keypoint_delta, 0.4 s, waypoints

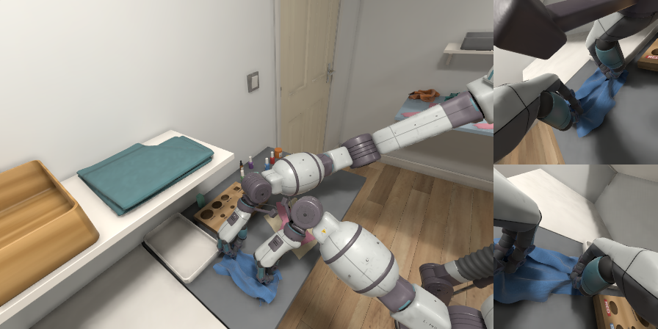R -107 719 507, -2 100 -2, -86 -3 -52, 0, tips 18 55 150, 30 66 153, 6 68 154. L 11 710 416, -3 100 -2, 86 3 50, 0, tips 21 -57 150, 34 -65 153, 5 -66 153. Base. Camera 755, -5 57 82, 100 9 0

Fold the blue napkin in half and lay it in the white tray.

R500478503492500495492498495t508529486i499479490m501488494 L505484499490500495490498496t505473486i495520490m501509495 B500500500
